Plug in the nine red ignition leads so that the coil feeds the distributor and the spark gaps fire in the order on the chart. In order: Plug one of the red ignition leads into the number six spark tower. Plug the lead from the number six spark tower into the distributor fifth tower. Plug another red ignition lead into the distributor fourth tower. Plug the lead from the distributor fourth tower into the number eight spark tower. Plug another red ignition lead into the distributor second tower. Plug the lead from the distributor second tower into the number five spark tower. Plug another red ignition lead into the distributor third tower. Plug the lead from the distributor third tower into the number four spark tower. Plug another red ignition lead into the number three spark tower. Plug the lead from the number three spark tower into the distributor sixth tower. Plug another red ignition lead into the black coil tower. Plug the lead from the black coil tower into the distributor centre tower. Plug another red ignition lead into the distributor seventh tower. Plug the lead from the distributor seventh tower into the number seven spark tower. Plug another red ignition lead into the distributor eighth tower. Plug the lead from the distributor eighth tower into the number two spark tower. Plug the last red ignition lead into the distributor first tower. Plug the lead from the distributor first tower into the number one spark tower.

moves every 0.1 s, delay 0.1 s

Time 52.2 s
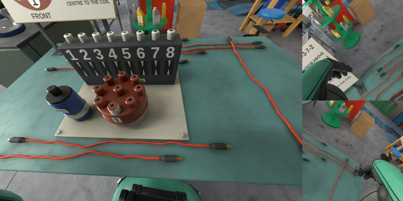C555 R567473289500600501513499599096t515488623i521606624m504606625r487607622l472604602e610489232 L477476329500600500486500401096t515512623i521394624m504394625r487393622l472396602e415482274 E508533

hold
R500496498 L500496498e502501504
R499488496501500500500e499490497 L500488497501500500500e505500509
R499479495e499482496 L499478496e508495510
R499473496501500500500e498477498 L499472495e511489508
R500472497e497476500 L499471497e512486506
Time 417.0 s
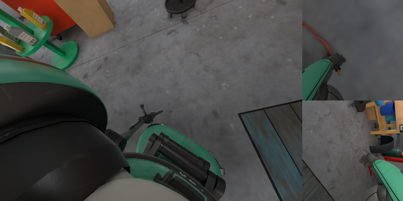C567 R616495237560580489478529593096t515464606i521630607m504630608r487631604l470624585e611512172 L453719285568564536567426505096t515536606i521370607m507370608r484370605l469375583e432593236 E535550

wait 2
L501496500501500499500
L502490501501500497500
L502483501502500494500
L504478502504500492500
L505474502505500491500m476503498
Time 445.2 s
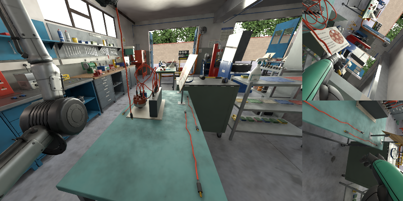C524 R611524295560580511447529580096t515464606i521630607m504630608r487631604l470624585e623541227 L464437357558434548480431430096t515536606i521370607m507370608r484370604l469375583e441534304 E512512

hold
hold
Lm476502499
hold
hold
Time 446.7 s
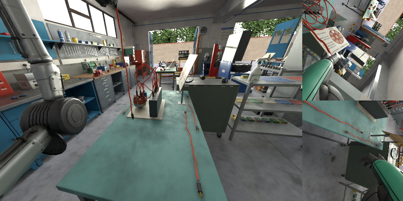C524 R611524295560580511447529580096t515464606i521630607m504630608r487631604l470624585e623541227 L464437357558434548480431430096t515536606i521370607m507370608r484369605l469375583e441534304 E512512

hold
hold
hold
hold
hold
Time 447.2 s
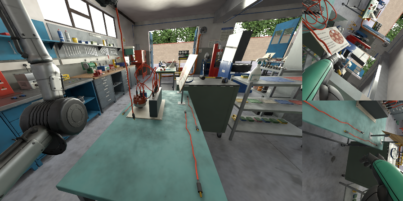C524 R611524295560580511447529580096t515464606i521630607m504630608r487631604l470624585e623541227 L464437357558434548480431430096t515536606i521370607m507370608r484369604l469375583e441534304 E512512

hold
hold
hold
Lr525505500
hold
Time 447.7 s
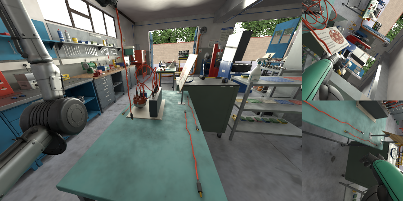C524 R611524294560580511447529580096t515464606i521630607m504630608r487631604l470624585e623541227 L464437357558434548480431430096t515536606i521370607m507370608r484369604l469375583e441534304 E512512

hold
hold
hold
hold
Lm476502499
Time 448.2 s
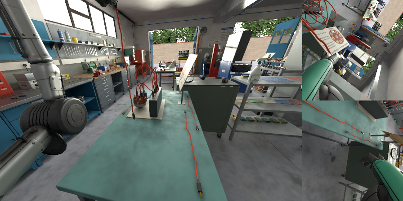C524 R611524294560580511447529580096t515464606i521630607m504630608r487631604l470624585e623541227 L464437357558434548480431430096t515536606i521370607m507370608r484369605l469375583e441534304 E512512

hold
hold
hold
hold
hold
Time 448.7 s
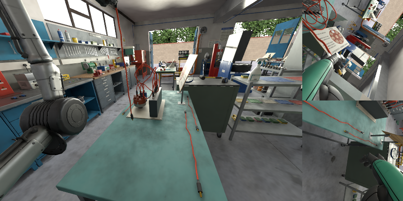C524 R611524294560580511447529580096t515464606i521630607m504630608r487631604l470624585e623541227 L464437357558434548480431430096t515536606i521370607m507369609r484369605l469375583e441534304 E512512

Lm477504498
hold
hold
Lr524505499
hold
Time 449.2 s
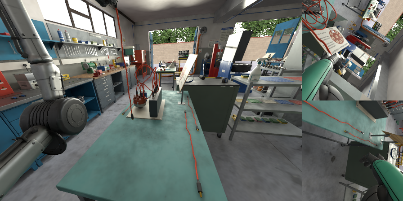C524 R611524294560580511447529580096t515464606i521630607m504630608r487631604l470624585e623541227 L464437357558434548480431430096t515536606i521370607m507370608r484369605l469375583e441534304 E512512

hold
hold
hold
hold
Lm476502498
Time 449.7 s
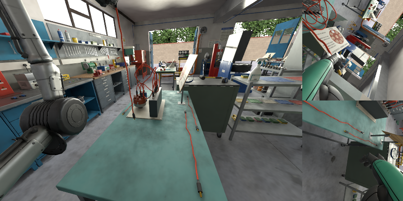C524 R611524294560580511447529580096t515464606i521630607m504630608r487631604l470624585e623541227 L464437357558434548480431430096t515536606i521370607m507370608r484370605l469375583e441534304 E512512

hold
Lr524504499
hold
hold
hold
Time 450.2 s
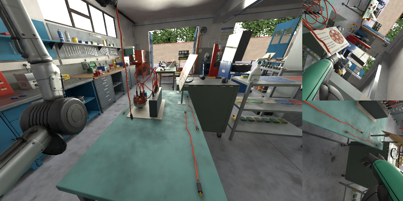C524 R611524294560580511447529580096t515464606i521630607m504630608r487631604l470624585e623541227 L464437357558434548480431430096t515536606i521370607m507369608r484369604l469375583e441534304 E512512

hold
hold
hold
hold
hold
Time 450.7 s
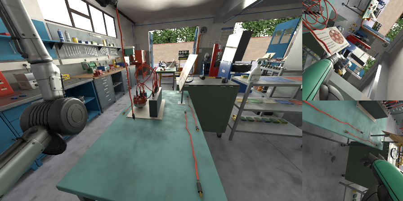C524 R611524295560580511447529580096t515464606i521630607m504630608r487631604l470624585e623541227 L464437357558434548480431430096t515536606i521370607m507369608r484369604l469375583e441534304 E512512

Lm477504499
hold
hold
hold
Lr524505499
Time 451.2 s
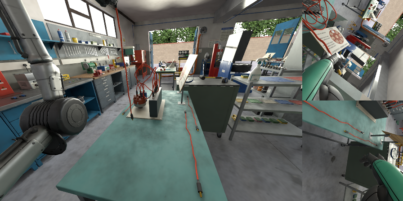C524 R611524294560580511447529580096t515464606i521630607m504630608r487631604l470624585e623541227 L464437357558434548480431430096t515536606i521370607m507370608r484369604l469375583e441534304 E512512

hold
hold
hold
hold
hold
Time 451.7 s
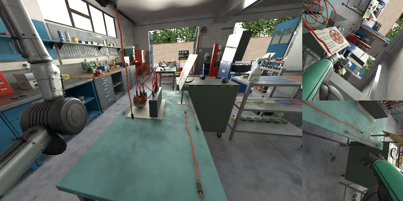C524 R611524295560580511447529580096t515464606i521630607m504630608r487631604l470624585e623541227 L464437357558434548480431430096t515536606i521370607m507370608r484370604l469375583e441534304 E512512

hold
hold
Lm476503499
hold
Lm476502499
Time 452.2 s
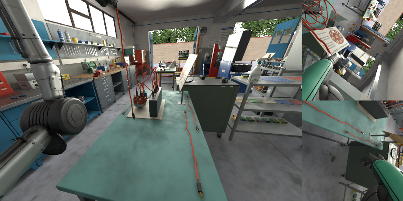C524 R611524294560580511447529580096t515464606i521630607m504630608r487631604l470624585e623541227 L464437357558434548480431430096t515536606i521370607m507370608r484370604l469375583e441534304 E512512

hold
hold
hold
Lr525504500
hold
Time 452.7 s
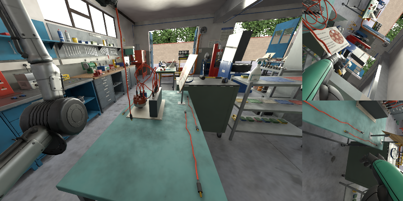C524 R611524295560580511447529580096t515464606i521630607m504630608r487631604l470624585e623541227 L464437357558434548480431430096t515536606i521370607m507369609r484369604l469375583e441534304 E512512

hold
Lm477504498
Lr525506499
hold
hold
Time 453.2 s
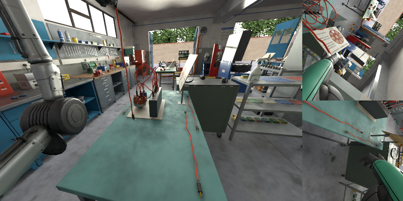C524 R611524294560580511447529580096t515464606i521630607m504630608r487631604l470624585e623541227 L464437357558434548480431430096t515536606i521370607m507370608r484369605l469375583e441534304 E512512

Lr524505499
hold
hold
hold
hold
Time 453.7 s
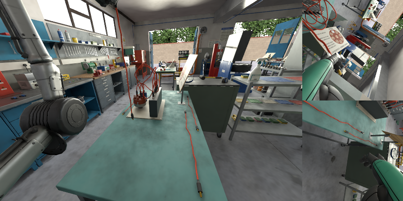C524 R611524294560580511447529580096t515464606i521630607m504630608r487631604l470624585e623541227 L464437357558434548480431430096t515536606i521370607m507370608r484370605l469375583e441534304 E512512

hold
Lr524504499
L499500501
L495500508
L489500518
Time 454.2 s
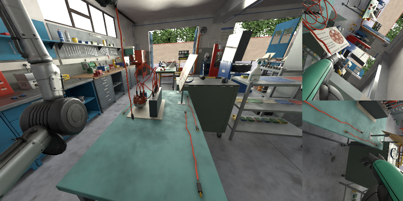C524 R611524295560580511447529580096t515464606i521630607m504630608r487631604l470624585e623541227 L464438357558434548480431430096t515536606i521370607m507370608r484369605l469375583e440534304 E512512

L482501530
L476502540500501501500
L474505544
L474507543500501501500
L477509539
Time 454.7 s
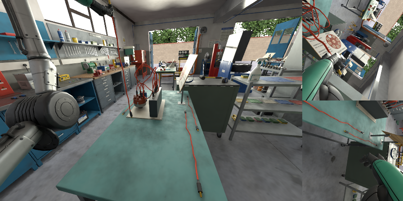C524 R611524295560580511447529580096t515464606i521630607m504630608r487631604l470624585e623541227 L454439376560435547479431431096t515536606i521370607m507370608r484369605l469375583e437530303 E512512

L480511534499501501500
L484513528499501502500
L487514523499501502500
L490515518499501502500
L494517513499502502500r524505498
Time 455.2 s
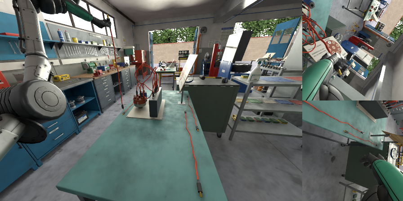C524 R611524294560580511447529580096t515464606i521630607m504630608r487631604l470624585e623541227 L445446392563437546480430432096t515536606i521370607m507370608r484369605l469375583e432523301 E512512

L498518507500502503500
L500520502500502503500
L505525495499503504500
L511529488499504505500r524504500
L518531480499506507500m476502499
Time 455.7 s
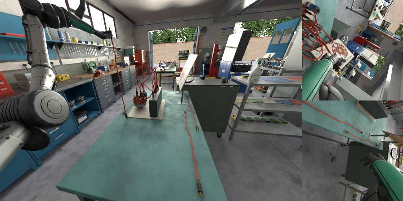C524 R611524294560580511447529580096t515464606i521630607m504630608r487631604l470624585e623541227 L446458393569442544481428434096t515536606i521370607m507370608r484370604l469375583e431529302 E512512

L524531474498507508500r525504500
L527529470498508509500
L529528468498508509500
L529527467498508509500
L529528467498509509500e502527497
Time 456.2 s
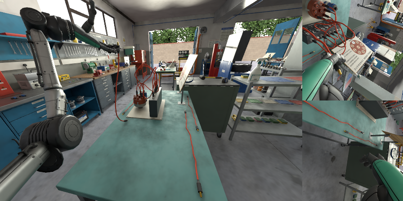C524 R611524294560580510447529580096t515464606i521630607m504630608r487631604l470624585e623541227 L459474378581454537484423438096t515536606i521370607m507369608r484369605l469375583e433547304 E512512

L529528467499509509500m476503498
L529528467499508509500
L529528468498509510500m477504498
L529529469498510511500r524505499
L529530470498511511500e491516494
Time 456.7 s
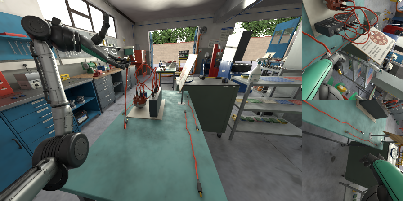C524 R611524294560580510447529580096t515464606i521630607m504630608r487631604l470624585e623541227 L473490361592469526489419443096t515536606i521370607m507369608r484369605l469375583e435561302 E512512

L529530471497511512500r524505499e476513492
L528531471497511512500e470509491
L527532471497511512500e479507492
L527533472497511513500e482505493
L528533473498512513500r524504498e482501494
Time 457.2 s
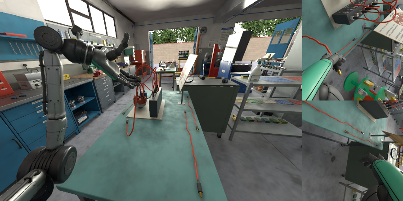C524 R611524295560580510447529580096t515464606i521630607m504630608r487631604l470624585e623541227 L487505347599488511495415448096t515536606i521370607m507370608r484370605l469375583e427568298 E512512

L527534473497512513500m477502498e484500495
L526534474497511513500e492500497
L526534474497511513500e492497498
L526535475497512513500m476502498e495497500
L526536475497512513500r525503499e497496501
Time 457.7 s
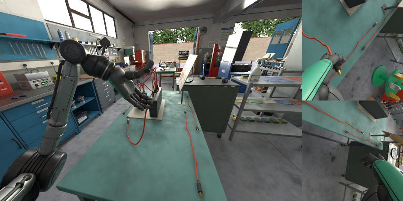C524 R611524295560580510447529580096t515464606i521630607m504630608r487631604l470624585e623541227 L503526330599513489506412452096t515536606i521370607m507370608r484370604l469375583e420568295 E512512

L525536476497512513500e499494502
L524537476497511513500e504497503
L523538477498511513500e506497503
L523539477498511513500m476502499e505495504
L522539478497511513500e509497504
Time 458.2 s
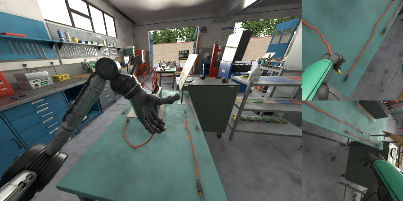C524 R610524294560580511447529580096t515464606i521630607m504630608r487631604l470624585e623541227 L516547317588534468517413454096t515536606i521370607m507369608r484369604l469375583e420567296 E512512

L521542478497510513500m476503499
L520540479498510512500r525505499e515501504
L518539481498510511500e510496504
L515535484498509510500e511498504
L512531486498507508500e513503502
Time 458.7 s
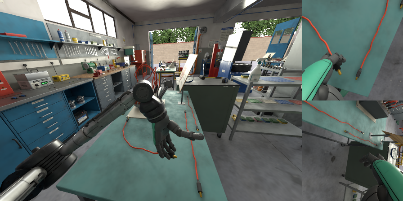C524 R610524294560580510447529580096t515464606i521630607m504630608r487631604l470624585e623541227 L525567306573549452526415454096t515536606i521370607m507369608r484369605l469375583e426566298 E512512

L511529488498505507500m477504498
L510528489499505506500
L509527489499505506500
L507522491499503505500
L505515494500502503500
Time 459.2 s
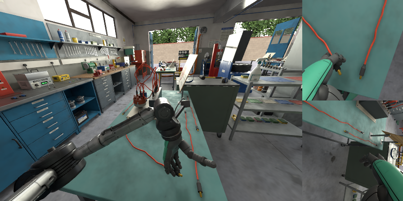C524 R610524294560580511447529580096t515464606i521630607m504630608r487631604l470624585e623541227 L531584298560556443532418453096t515536606i521370607m507370608r484369605l469375583e432569298 E512512

L502508497
L501502499
hold
hold
hold
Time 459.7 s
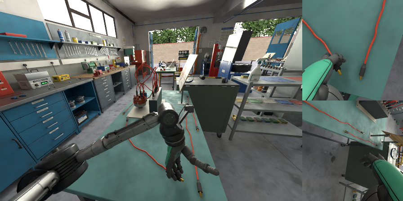C524 R610524294560580511447529580096t515464606i521630607m504630608r487631604l470624585e623541227 L531587297558557442533418453096t515536606i521370607m507370608r484369605l469375583e434570298 E512512

hold
E500504
Lm476503499 E498522
E495548
E492568
E492568
E495547
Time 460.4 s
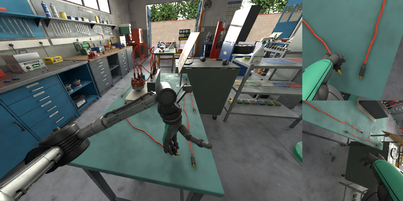C533 R610521297559580511446529579096t515464606i521630607m504630608r487631604l470624585e623537229 L531584298559557443534418453096t515536606i521370607m507370608r484369605l469375583e433567298 E511521

hold
hold
hold
hold
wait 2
Lt501500500m497500500r503500500
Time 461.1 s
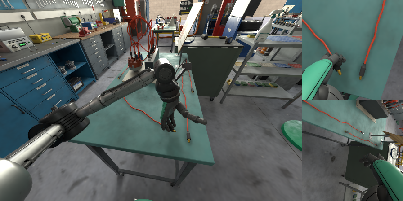C542 R609517300559580512445529578096t515464606i521630607m504630608r487631604l470624585e623534233 L530580300560557444535418454096t515536606i521370607m507370608r484369605l469375583e432564298 E510530

Lt516491507i502497498m497498500
Lt546458512i507491494m498489499r501496499l499500500
Lt560420500i510487490m498480495r499491496l493500500
Lt542397477i510488489m498478490r496486491l489500499
Lt514418471i507493492m498487493r495488491l487501499
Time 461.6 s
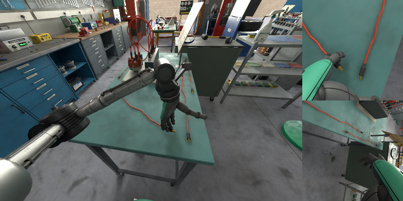C542 R609517300559580512445529578096t515464606i521630607m504630608r487631604l470624585e623534233 L530580300560557444535418454096t571482615i529358599m507353605r481362602l465375583e432564298 E510530

Lt495452478l491501499
Lt492480490m500498498l492500498
Lt493491497
Lt495495498
hold
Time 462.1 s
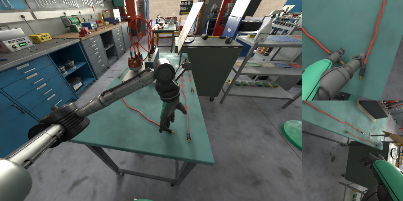C542 R609517300559580512445529578096t515464606i521630607m504630608r487631604l470624585e623534233 L530580300560557444535418454052t572415588i534354593m506343598r477352594l452377583e432564298 E510530

hold
hold
L500492500
L500483500
L498472500500499500500e500478508
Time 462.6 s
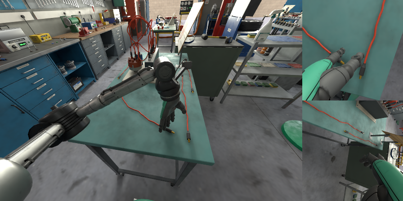C542 R609517300559580512445529578096t515464606i521630607m504630608r487631604l470624585e623534233 L529578300560557444535418454049t569412587i534354593m506343597r477352594l451376582e432563298 E510530

L496462500499497500500e496468510
L487451502500493500500e487459509
L476445503500489500500e476453504
L462443504500484500500e462452497
L451445506500481500500e453456488
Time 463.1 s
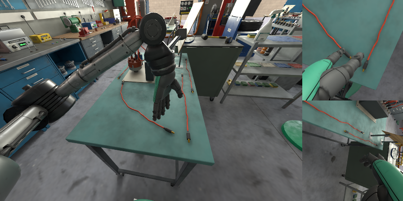C542 R609517300559580512445529578096t515464606i521630607m504630608r487631604l470624585e623534233 L522555302567557452541419459049t569412587i534354593m506343597r477352594l451376582e427546302 E510530

L441451507500480500500e446462478
L436456508500480499500e444467469
L435465508499481499500e447477464
L437473507499482500500e456489465
L451482506499487501500e469497473
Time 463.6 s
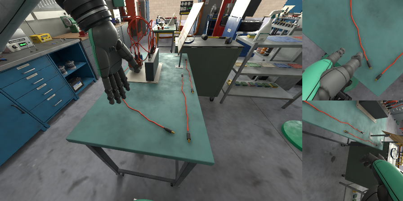C542 R609517300559580512445529578096t515464606i521630607m504630608r487631604l470624585e623534233 L495534307579557477551418474049t569412587i534354593m506343597r477352594l451376582e400527290 E510530

L469491504500492501500e481500482
L486497503500496500500
L495499501
hold
hold
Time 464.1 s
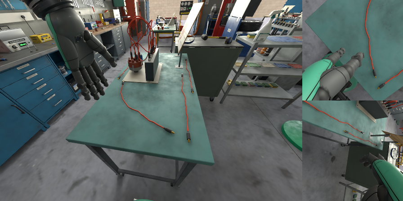C542 R609517300559580512445529578096t515464606i521630607m504630608r487631604l470624585e623534233 L480529309581557488555418482049t569412587i534354593m506343597r477352594l451376582e390527281 E510530

hold
Lt504510506i498505506m500503503r500501501
Lt503537524i495517518m500514514r502524520l502508508
Lt482569536i492527524m500529522r508570525l510538523
Lt451584530i492534523m500539521r512599492l523573508
Lt446564515m500536514r510580455l525573473
Lt466536501i497514507r506538451l514546457
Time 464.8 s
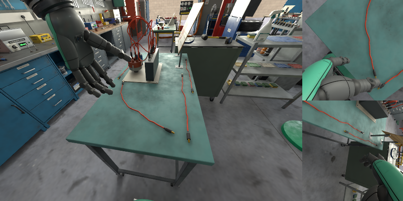C542 R609517300559580512445529578096t515464606i521630607m504630608r487631604l470624585e623534233 L480529309581557488555418482084t554475623i526380618m506371619r484422618l465415604e390526281 E510530

Lt487515497l507513468
Lt493506498r500501493l504501491
Lm501501500r500500496l501500496
Rt500502502i501497503m500499501r500499501
Rt501508508i502490510m501493506r499482508l500494506 Ll500500498
